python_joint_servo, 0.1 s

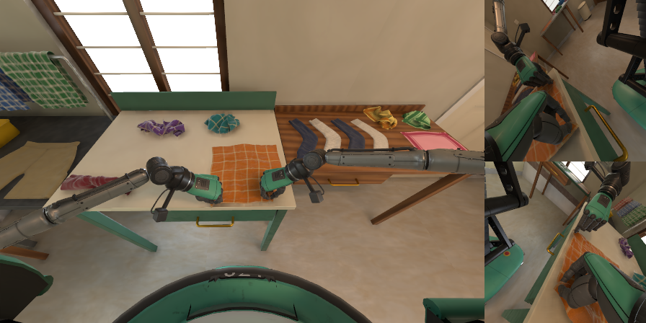R joints 84 52 -116 108 106 -32 -52, 368 -97 863, 1 -1 -100, 0 100 -1, 0, tips 15 39 122, 17 53 123, 6 45 63, -10 43 56, -22 42 51. L joints 30 57 -55 120 74 -53 -46, 342 99 879, 14 0 -99, 0 100 0, 0, tips 15 -41 123, 16 -56 124, 6 -45 64, -10 -43 57, -22 -42 51. Torso joints 340. Base. Head 0 48. Camera 95 0 1393, 64 0 -77, 0 -100 0
right.servo_j([1.474, 0.907, -2.022, 1.880, 1.852, -0.566, -0.912])
right.gripper.move(0.000)
right.move_thumb(0.015, 0.039, 0.122)
right.move_index(0.017, 0.053, 0.123)
right.move_middle(0.006, 0.045, 0.063)
right.move_ring(-0.010, 0.043, 0.056)
right.move_little(-0.022, 0.042, 0.051)
left.servo_j([0.522, 0.998, -0.967, 2.092, 1.285, -0.925, -0.810])
left.gripper.move(0.000)
left.move_thumb(0.015, -0.041, 0.123)
left.move_index(0.016, -0.056, 0.124)
left.move_middle(0.006, -0.045, 0.064)
left.move_ring(-0.010, -0.043, 0.057)
left.move_little(-0.022, -0.042, 0.051)
torso.move(0.340)
base.move(0.000, 0.000, 0.000)
head.move(0.001, 0.839)

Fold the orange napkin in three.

right.servo_j([1.477, 0.911, -2.028, 1.891, 1.835, -0.555, -0.901])
right.move_thumb(0.017, 0.050, 0.119)
right.move_index(0.019, 0.044, 0.120)
right.move_little(-0.021, 0.041, 0.051)
left.servo_j([0.527, 0.993, -0.967, 2.087, 1.293, -0.934, -0.809])
left.move_thumb(0.016, -0.044, 0.122)
left.move_index(0.017, -0.053, 0.123)
left.move_middle(0.006, -0.045, 0.063)
left.move_ring(-0.011, -0.043, 0.057)
left.move_little(-0.021, -0.041, 0.051)
